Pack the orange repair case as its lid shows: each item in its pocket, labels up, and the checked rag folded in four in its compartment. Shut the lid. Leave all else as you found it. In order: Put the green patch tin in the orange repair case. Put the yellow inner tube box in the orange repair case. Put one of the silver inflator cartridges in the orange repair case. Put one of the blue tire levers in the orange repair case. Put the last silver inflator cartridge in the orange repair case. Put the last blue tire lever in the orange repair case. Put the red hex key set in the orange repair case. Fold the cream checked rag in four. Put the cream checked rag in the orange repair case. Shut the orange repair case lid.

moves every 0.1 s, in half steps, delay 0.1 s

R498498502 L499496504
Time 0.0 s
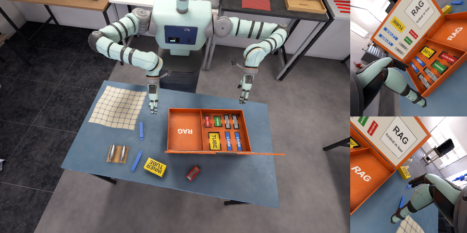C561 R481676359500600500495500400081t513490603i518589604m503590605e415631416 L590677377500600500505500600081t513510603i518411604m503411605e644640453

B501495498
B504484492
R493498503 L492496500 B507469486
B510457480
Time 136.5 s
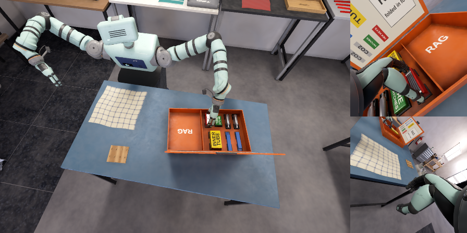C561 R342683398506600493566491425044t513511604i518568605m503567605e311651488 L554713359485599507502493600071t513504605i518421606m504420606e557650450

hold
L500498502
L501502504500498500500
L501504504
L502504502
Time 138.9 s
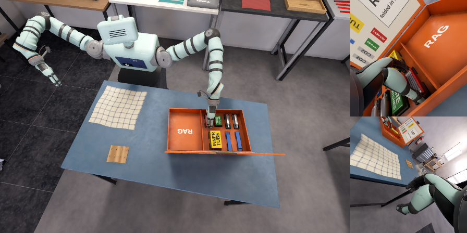C561 R342683398506600493566491425044t513511604i518568605m503567605e311651488 L554718359500600499501501600076t513507604i517419606m503419605e554646451

Lt500502499i500497500m500496500
hold
hold
Lt500501500i500497499m500496500
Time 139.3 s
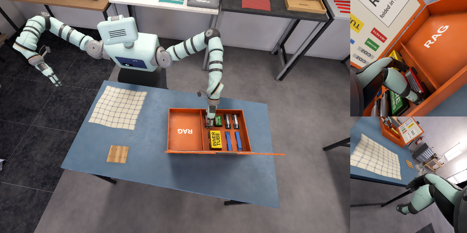C561 R342683398506600493566491425044t513511604i518568605m503567605e311651488 L554718359500600499501501600080t514509604i518416606m503415605e554646451

Li500497499
Lt499500500i500497499m501497500
Li500497499
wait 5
L500496502
L499486504
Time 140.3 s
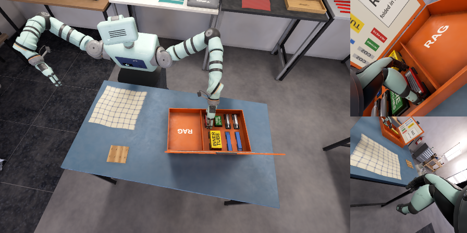C561 R342683398506600493566491425044t513511604i518568605m503567605e311651488 L554718359500600499501501600081t513510603i518414605m504412605e554646451

L501474506
L501464506
L501456504
L500442502
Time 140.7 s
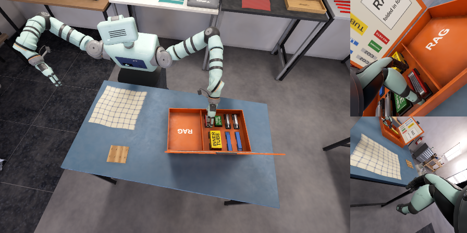C561 R342683398506600493566491425044t513511604i518568605m503567605e311651488 L554713360500600499501501600081t513510603i518414605m504412605e553645453

L500428502
L500424502e502504509
L500436502e511516506
L502474502e515520499
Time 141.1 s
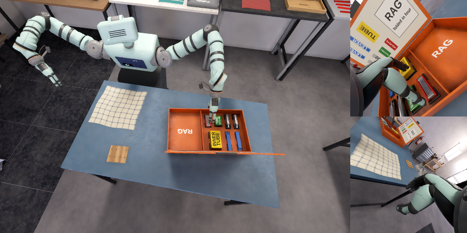C561 R342683398506600493566491425044t513511604i518568605m503567605e311651488 L554699360500600499501501600081t513510603i517414605m504412605e553644456

L502510500e509514494
L500514502e505506493
L500504502
hold
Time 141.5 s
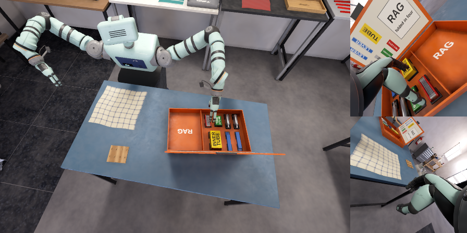C561 R342683398506600493566491425044t513511604i518568605m503567605e311651488 L554698360500600499501501600081t513510603i517414605m504412605e554646457

hold
R500498502 L500498502
R500500502 L500500502
Re495496495 Le504496493
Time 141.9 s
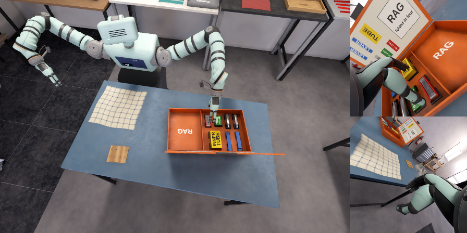C561 R342683398506600493566491425044t513511604i518568605m503567605e311651488 L554698360500600499501501600081t513510603i517414605m504412605e555646457

R500498502e493490495 L500498502e506488491
Re493484495 Le510484490
Re491480494 Le512482490
R500500502e491478494 L500500502e513478488
